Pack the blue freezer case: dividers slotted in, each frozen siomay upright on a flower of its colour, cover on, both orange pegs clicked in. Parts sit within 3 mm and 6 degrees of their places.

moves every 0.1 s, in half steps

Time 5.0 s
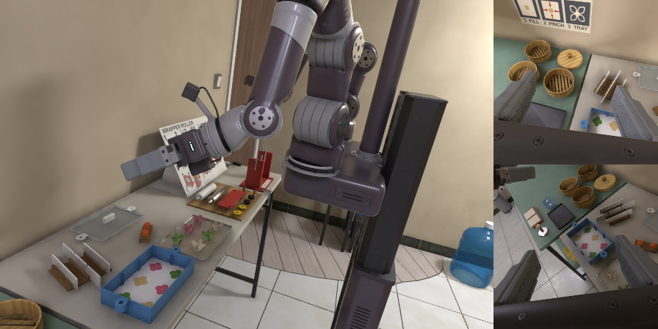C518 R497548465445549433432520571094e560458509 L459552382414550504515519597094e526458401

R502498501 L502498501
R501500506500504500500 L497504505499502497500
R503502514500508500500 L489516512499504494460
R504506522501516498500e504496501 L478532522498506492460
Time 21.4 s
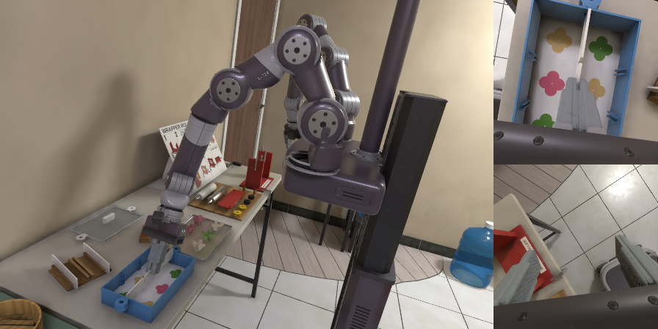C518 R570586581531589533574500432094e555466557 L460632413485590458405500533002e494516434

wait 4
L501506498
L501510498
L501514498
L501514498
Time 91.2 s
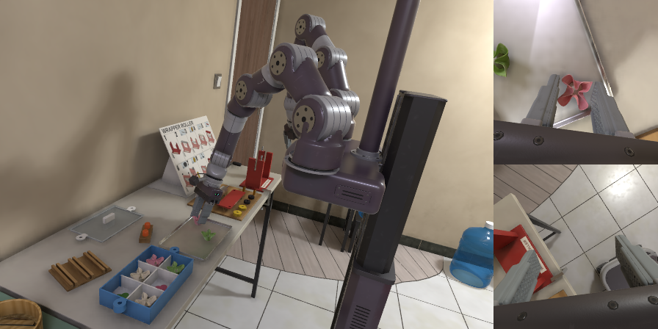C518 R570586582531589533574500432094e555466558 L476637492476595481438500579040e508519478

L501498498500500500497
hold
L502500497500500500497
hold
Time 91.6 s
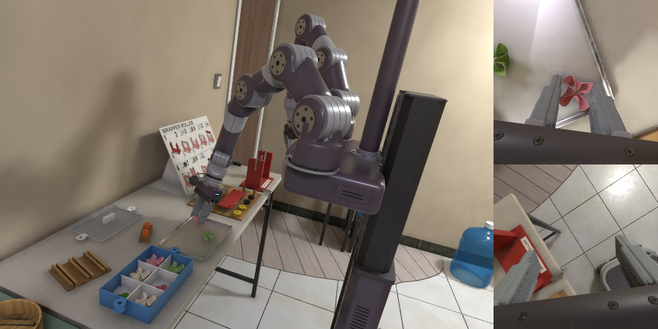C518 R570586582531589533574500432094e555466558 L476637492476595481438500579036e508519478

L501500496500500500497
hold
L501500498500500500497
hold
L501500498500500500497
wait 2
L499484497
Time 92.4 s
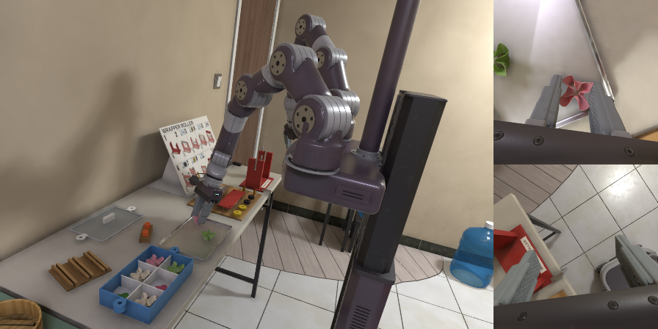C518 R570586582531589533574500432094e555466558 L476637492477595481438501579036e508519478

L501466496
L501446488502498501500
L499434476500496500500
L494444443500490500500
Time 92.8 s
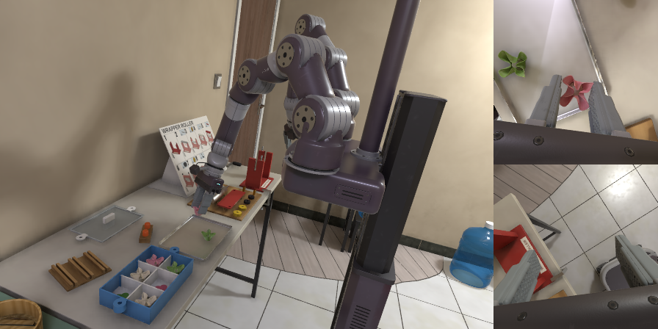C518 R570586582531589533574500432094e555466558 L476625488476595481437500577036e509509475

L489462411500482500500
L487480393498478499500
L485490389498478499500
L486496387497478501500
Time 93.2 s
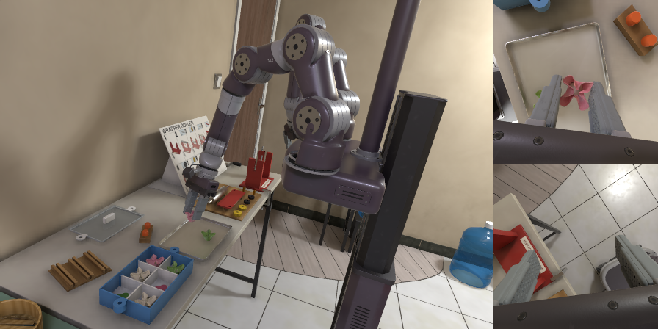C518 R570586581531589533574500432094e555466558 L473622466480596478426500567036e506502463

L488498389499476502500
L489500387499476502500
L488500389497478501500
L488500389497478501500
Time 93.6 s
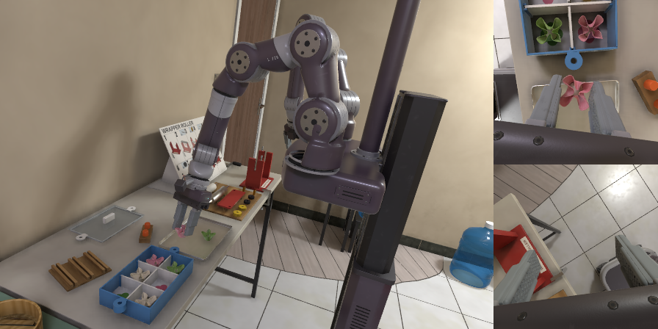C518 R570586581531589533574500432094e555466558 L470622443484595475416500554036e502501450

L486498387499478502500
L488500389499478502500
L489502390497478501500
L490504402497480501500
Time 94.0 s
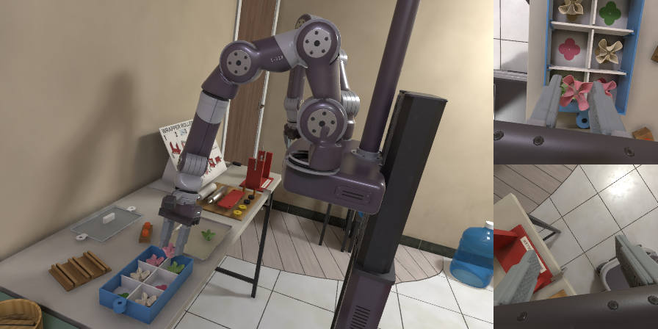C518 R570586581531589533574500432094e555466558 L468622420488596473408500539036e498501435

L491508420497484501500
L494512443497488501500
L496512466499492502500
L498508484
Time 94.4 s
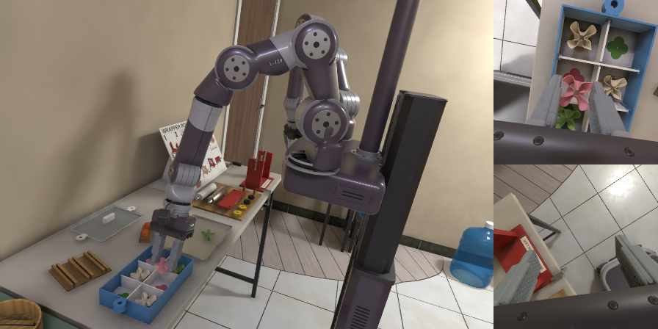C518 R570586581531589533574500432094e555466558 L467625410490595472405500532036e496504427

hold
hold
hold
L501508496498498499500
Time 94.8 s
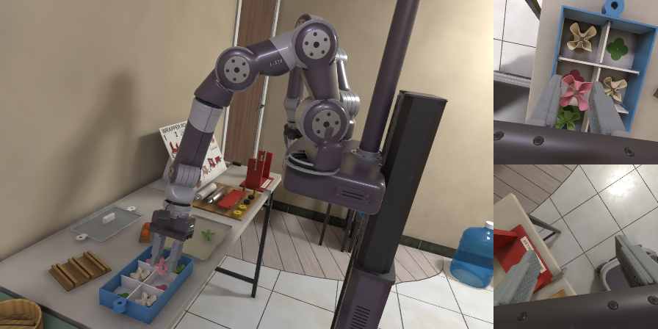C518 R570586581531589533574500432094e555466558 L467625410490595471405500532036e496504427

L501520491499496497500
L500532493
L499536497
L501534498
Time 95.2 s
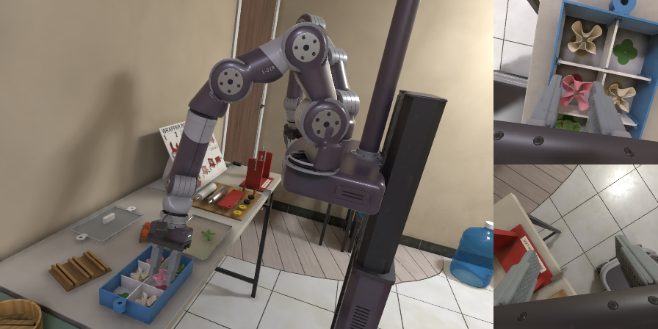C518 R570586581531589534574500432094e555466558 L467633409492595471405502530036e494510426

L500528500
L502520501
L502514501
L503508499
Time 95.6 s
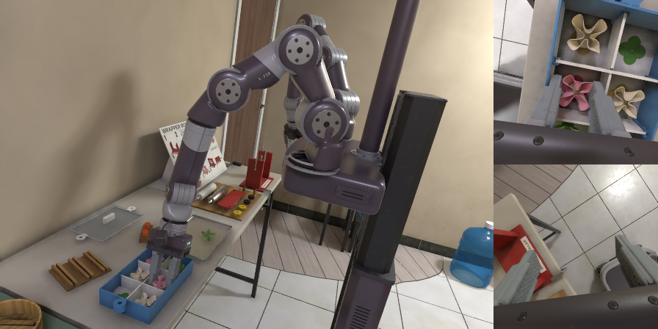C518 R570586581531589534574500432094e555466558 L467637409492595471405501530036e493515426

hold
L501500498
hold
L501500498500500500503
hold
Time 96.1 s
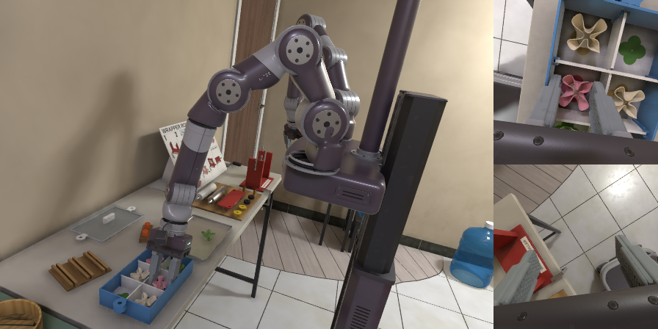C518 R570586581531589533574500432094e555466558 L467637409492595471405501531039e493516426

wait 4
L503498499
hold
hold
hold
L503484499
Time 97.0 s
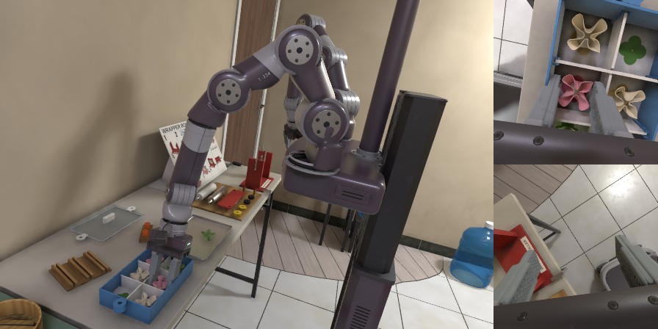C518 R570586581531589534574500432094e555466558 L467637409492595471405501531039e493516426

L503470499
L503458499
L503450502
L507450514500504500500
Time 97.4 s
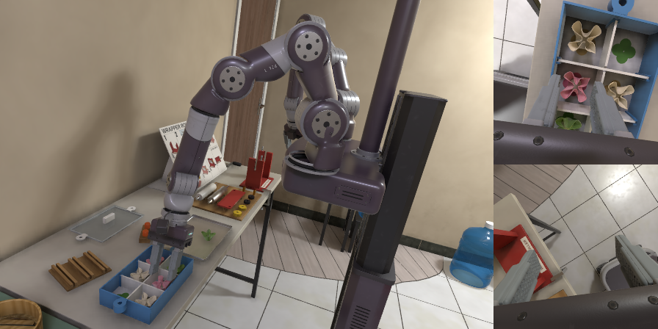C518 R570586581531589534574500432094e555466558 L467629409492595471405501531039e495508426

L513454530500508500500
L523468556500514500500
L532480579500518500508
L536490591501522498500
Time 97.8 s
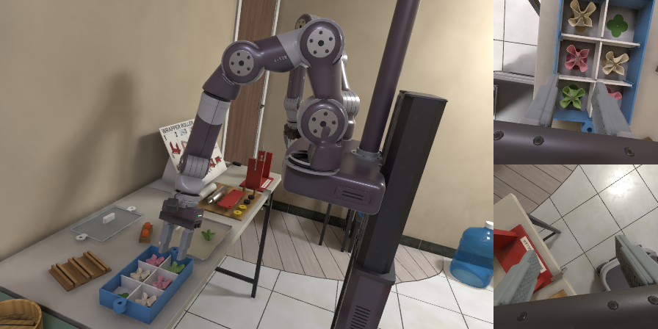C518 R570586581531589534574500432094e555466558 L471621421488595472408500540047e500500434

L538496595501524498500
L535500595503524499500
L538502595503522499500e524496562
L537500596503522499500e524498562
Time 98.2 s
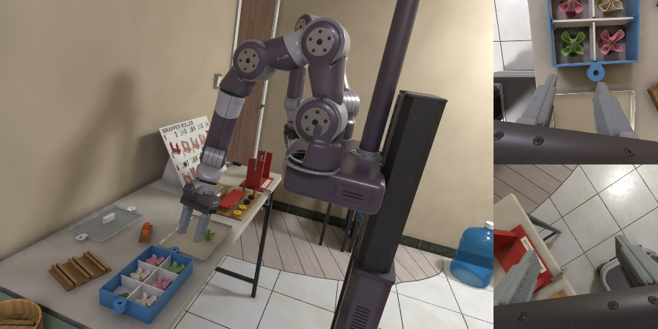C518 R570586581531589534574500432094e554466558 L478621441483595474417501555047e506499447

L537502596503524499500e527500561
Re504502493 L538506595503524499500e528506559
L537510592503522499500e528512559
L532516579501520498500e525518550
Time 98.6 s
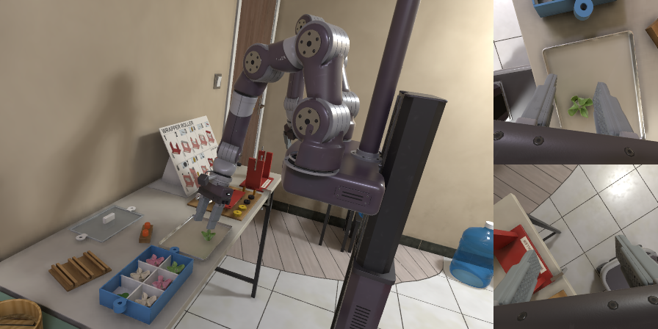C518 R570586581531589534574500432094e555466557 L485622462479595477427500568047e513500460

L526522563501516498500
L515526539503510499500
L507524519
L504512505503502499500
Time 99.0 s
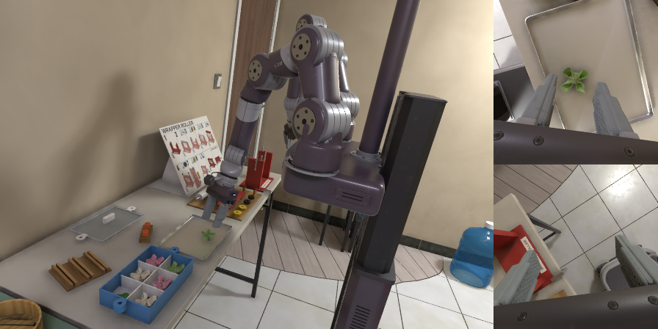C518 R570586582531589533574500432094e555466557 L489627471477595479433500574047e515505466

L503502499
hold
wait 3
L499500497
hold
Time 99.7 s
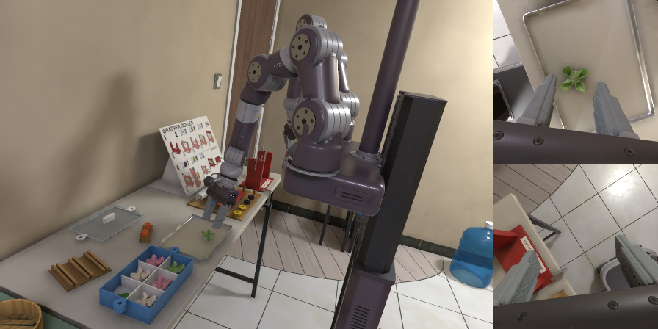C518 R570586582531589533574500432094e555466557 L489628471477595480433500574047e515506466

hold
hold
L499510497
L498524496
L497532493
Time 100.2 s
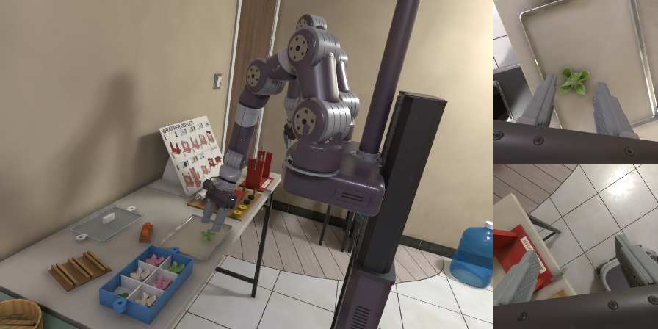C518 R570586582531589533574500432094e555466557 L488631471478595480433500574047e515508467

L497534493500500500500
L497528493
L497522493
L498510496
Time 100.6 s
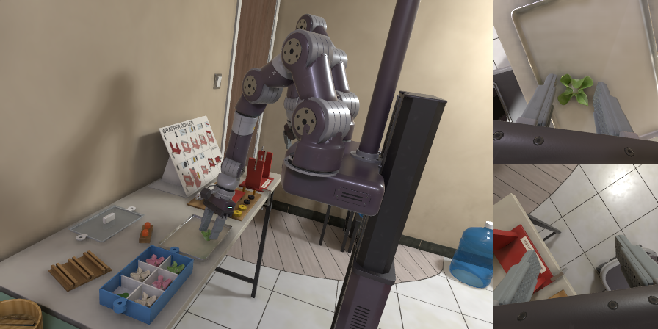C518 R570586582531589533574500432094e555466557 L488637470478595480433500574047e513515467

L499502497
hold
L502498497500500500497
L501498498
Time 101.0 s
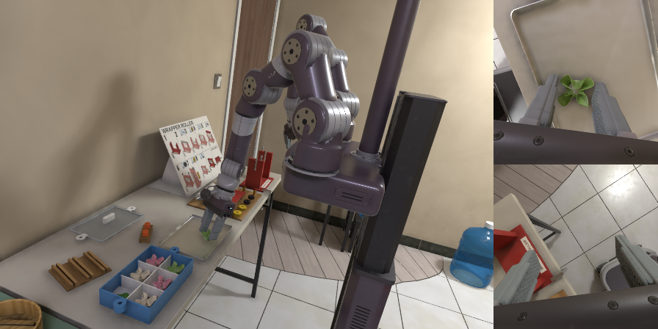C518 R570586582531589533574500432094e555466557 L488637470478595480433500574044e513515467

L501498498500500500497
hold
L499500497500500500497
hold
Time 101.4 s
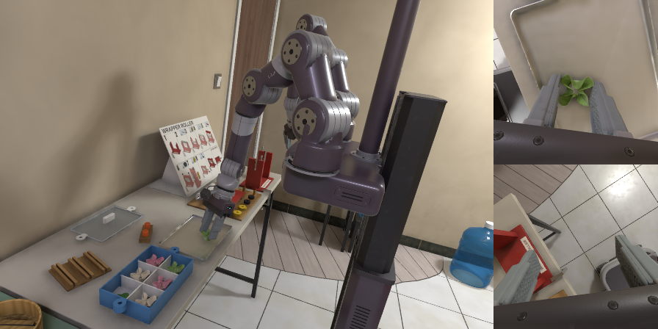C518 R570586582531589533574500432094e555466557 L487637470478595479433500574038e513515467

L501500498502500501497
hold
L501498498500500500497
L501498498500500500497
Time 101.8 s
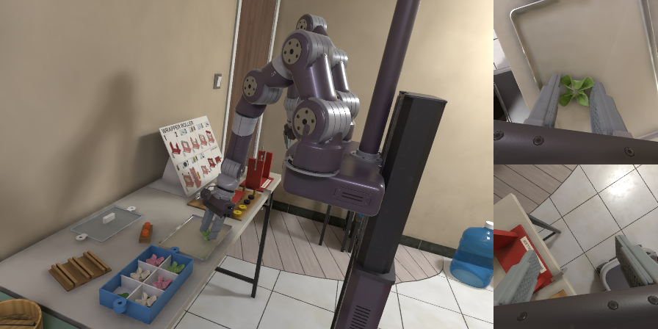C518 R570586581531589533574500432094e555466557 L487637470477595480433500574038e513515467

L501500498500500500497
hold
hold
L501484496
L501466496
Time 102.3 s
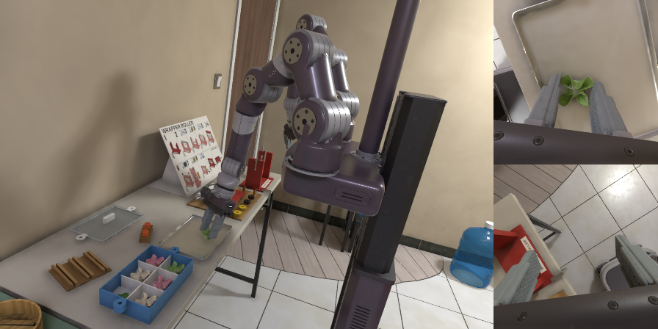C518 R570586582531589533574500432094e555466557 L487635470477595480433500574038e513514467

L497446491500498500500
L491436477500496500500
L474446449500490500500
L455462422500484500500
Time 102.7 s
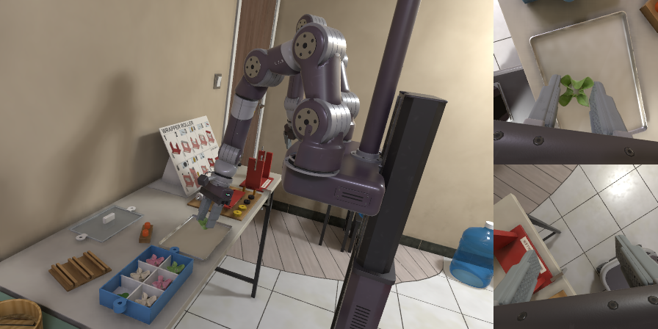C518 R571586582531589533574500432094e555466557 L483623463478595479429500571038e512503461

L447480407498482499500
L444492403498480499500
L444496403499480502500
L446498404499480502500
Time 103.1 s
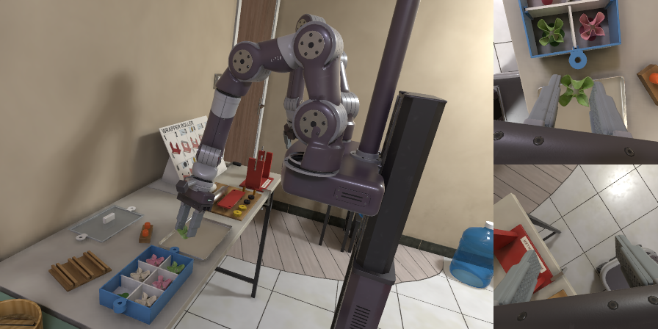C518 R570586581531589533574500432094e555466557 L472622443482596477420500560038e503500449

L446498404497482501500
L444498403497482501500
L446498404498480503500
L447498407498480503500
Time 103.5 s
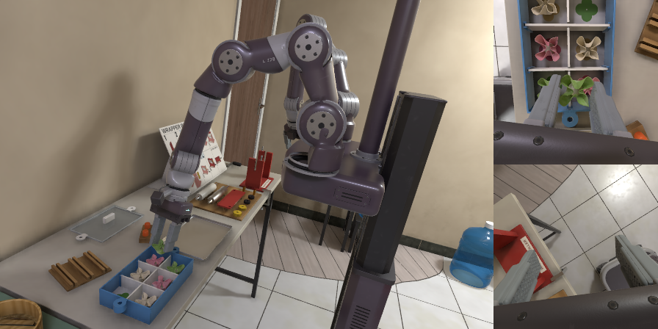C518 R570586581531589533574500432094e555466557 L460622423486596474412500548038e494501436

L447498407497482501500
L447500407497482501500
L453506416499482502500
L462508431499486502500
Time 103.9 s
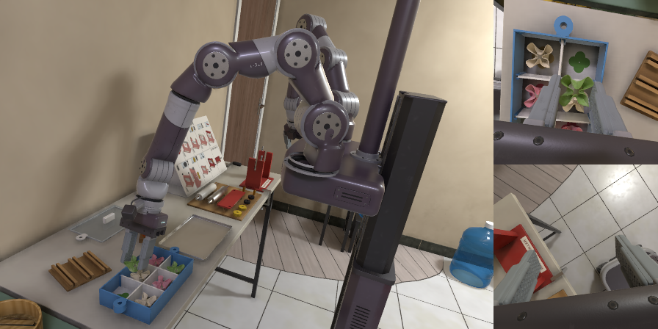C518 R570586581531589533574500432094e555466557 L449623405489595472407500536038e485503424

L473512451499490502500
L486514471499494502500
L494508487
hold
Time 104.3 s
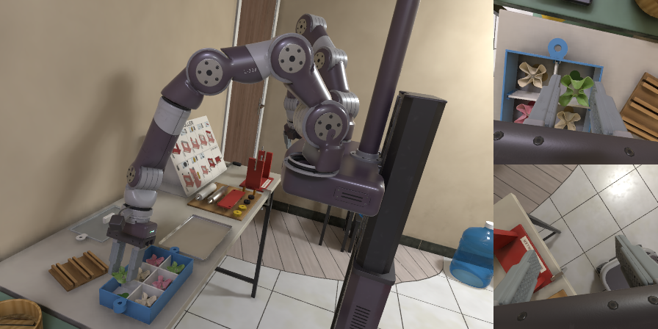C518 R570586581531589534574500432094e555466557 L446625399490595472406500533038e482507419

hold
L500498500
hold
L500506500
L498516499
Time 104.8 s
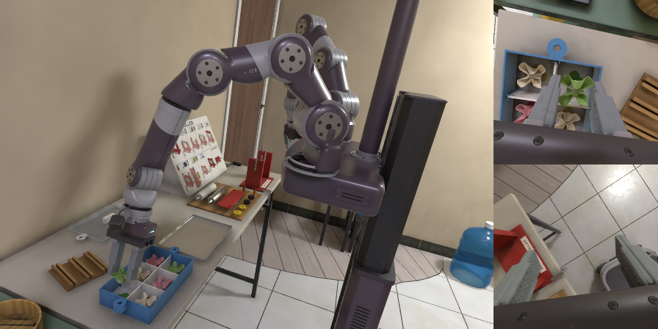C518 R570586581531589534574500432094e555466557 L446626399490595471406500533038e482508420

L499528497500502500500
L501536498
L503536499
L502530501500500500500
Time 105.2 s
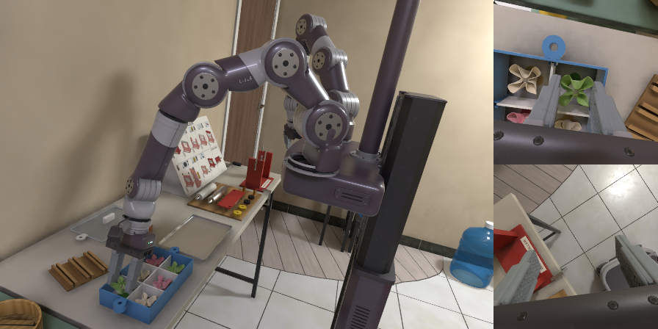C518 R570586581531589534574500432094e555466557 L446633399490595471406500534038e481514419

L500522500
L501518498
L501510498
hold
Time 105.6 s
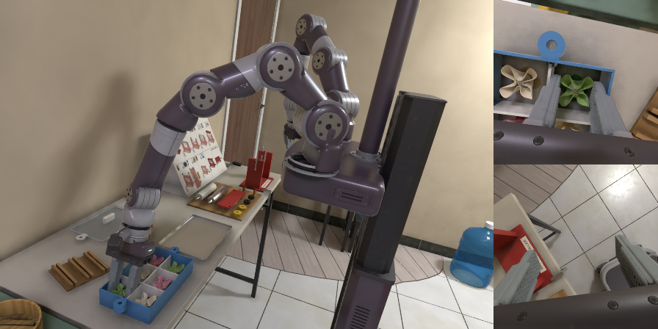C518 R570586581531589534574500432094e555466557 L446638399490595471406501534038e480518419

L502500501
hold
hold
L503500499500500500503
hold
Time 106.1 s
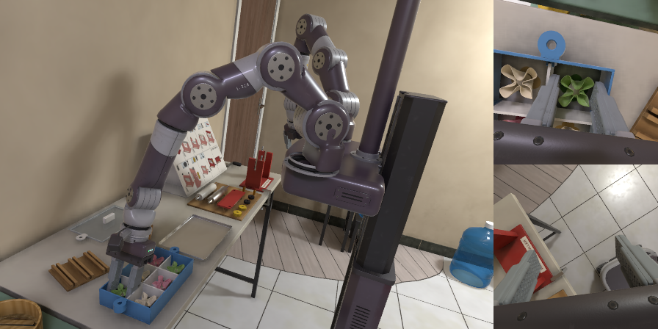C518 R570586581531589534574500432094e555466557 L446638399490595471406500534040e480519419

hold
hold
hold
hold
L500488500
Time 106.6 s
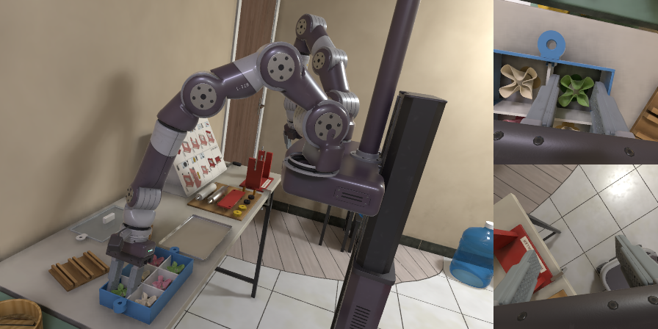C518 R570586581531589534574500432094e555466557 L446638399490595471406500534041e480519419

L503474499
L503456499
L503446499
L503436499
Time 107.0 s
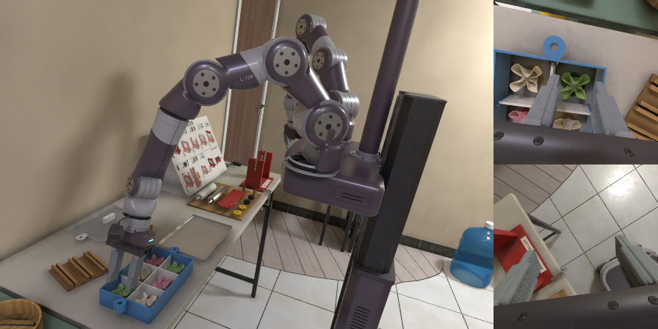C518 R570586581531589534574500432094e555466557 L446629399490595471406500534041e481511419

L503432499
L503436499
L503444499
L501458498
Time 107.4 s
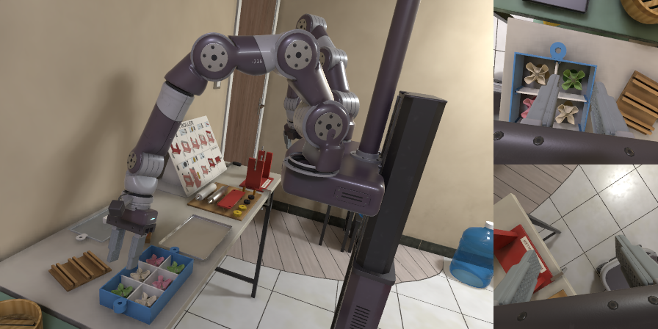C518 R570586581531589534574500432094e555466557 L446616399490595471406500534041e484499420

L501472498
L503486499
hold
hold
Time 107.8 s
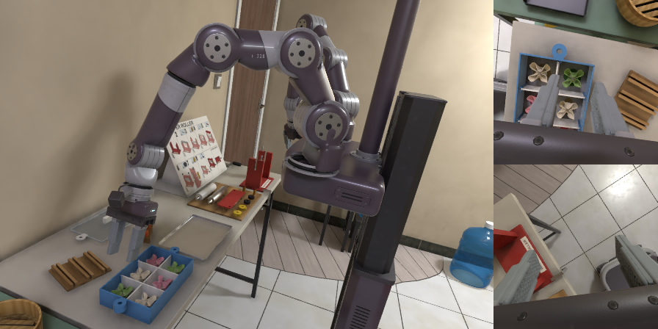C518 R570586581531589534574500432094e555466557 L446612399490595471406500534041e485495420

hold
hold
hold
L503498499
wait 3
B505495494
B514485483
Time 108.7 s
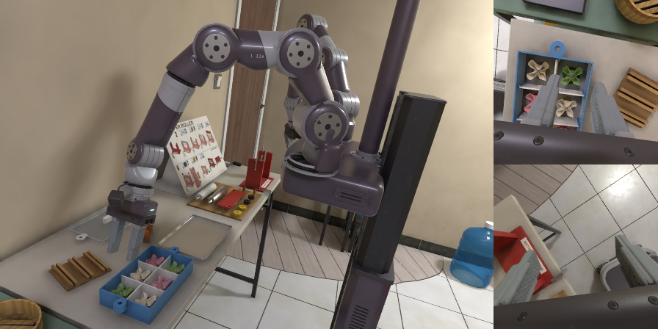C518 R571586582531589534573501431094e555466558 L445612402490595472406500535041e484495421

B524474471
B531466462
B537459454
B540456451
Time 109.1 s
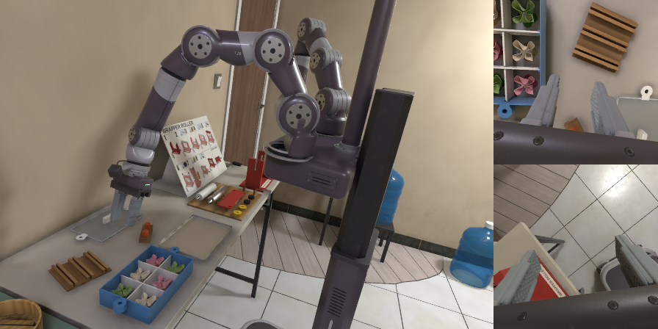C518 R579586603535589529564500423094e560466578 L431612440486595473411500546041e474495450

B540455450
B538458452
B533463458
B526471467
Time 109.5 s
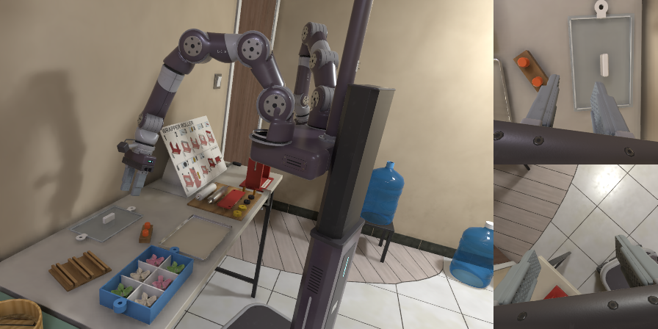C518 R590587625538589524553500415094e569466603 L422612482483595474418501558041e466495488

B518481478
B508491490
hold
hold
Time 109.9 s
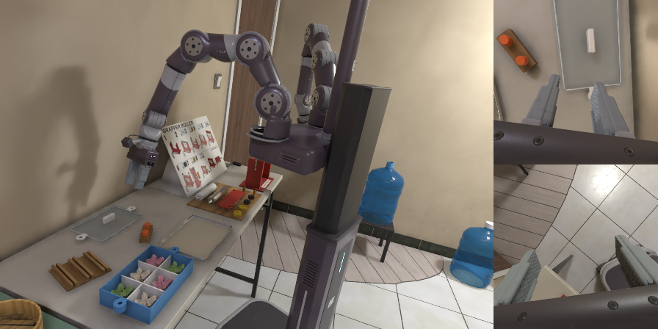C518 R594586628539589523550500414094e572465609 L421612490482595475420500560041e464495499

hold
hold
L500498507
hold
